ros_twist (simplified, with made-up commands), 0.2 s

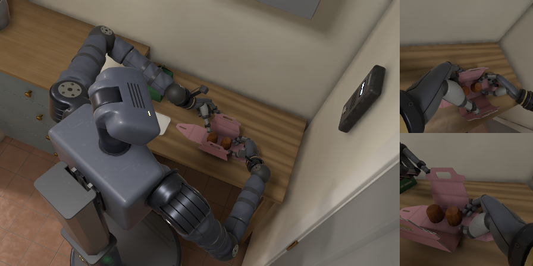R 529 -111 18, -9 66 -75, 96 25 10, 30, tips 16 24 125, 23 70 125, 6 68 124, -10 40 66, -21 39 59. L 502 -7 130, -3 -75 -67, -90 -28 34, 71, tips 15 12 123, 15 -105 124, 6 -43 74, -10 -41 65, -21 -39 59. Base. Camera -217 -401 1448, 42 26 -87, 67 -74 10

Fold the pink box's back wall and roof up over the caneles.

right_twist: {linear: {x: 0.000, y: 0.000, z: 0.000}, angular: {x: 0.00, y: 0.00, z: 0.00}}
right_gripper: {position: 0.030}
right_thumb: {thumb_x: -0.003, thumb_y: -0.005, thumb_z: 0.001}
right_index: {index_x: 0.000, index_y: 0.000, index_z: 0.000}
right_middle: {middle_x: 0.004, middle_y: 0.006, middle_z: 0.000}
right_ring: {ring_x: 0.000, ring_y: 0.000, ring_z: 0.000}
right_little: {little_x: 0.000, little_y: 0.000, little_z: 0.000}
left_twist: {linear: {x: -0.124, y: -0.025, z: -0.028}, angular: {x: 0.08, y: -0.37, z: -0.29}}
left_gripper: {position: 0.071}
left_thumb: {thumb_x: 0.000, thumb_y: 0.000, thumb_z: 0.000}
left_index: {index_x: 0.000, index_y: 0.000, index_z: 0.000}
left_middle: {middle_x: 0.000, middle_y: 0.000, middle_z: 0.000}
left_ring: {ring_x: 0.000, ring_y: 0.000, ring_z: 0.000}
left_little: {little_x: 0.000, little_y: 0.000, little_z: 0.000}
cmd_vel: {linear: {x: 0.000, y: 0.000}, angular: {z: 0.00}}
